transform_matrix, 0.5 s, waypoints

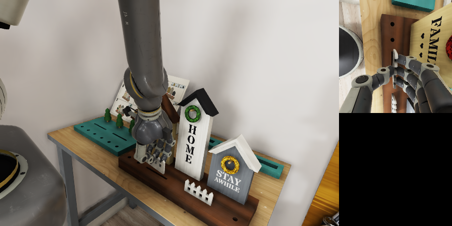R 475 67 112, 29 16 -94, 95 5 30, 0, tips 0 -13 175, 30 10 178, 0 10 178, -30 10 177. Base. Camera 76 -340 492, 69 62 -38, 69 -72 8
matrix: -0.102 0.951 0.293 0.475 0.985 0.055 0.164 0.067 0.140 0.305 -0.942 0.112; gripper: 0.000; thumb: 0.000 -0.013 0.175; index: 0.030 0.010 0.178; middle: 0.000 0.010 0.178; ring: -0.030 0.010 0.177
base: 0.000 0.000 0.000

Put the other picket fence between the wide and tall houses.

matrix: -0.101 0.951 0.293 0.480 0.985 0.055 0.162 0.060 0.138 0.305 -0.942 0.109; thumb: 0.000 0.012 0.162; index: 0.030 -0.003 0.172; middle: 0.000 -0.006 0.172; ring: -0.030 -0.002 0.172
base: 0.000 0.000 0.001
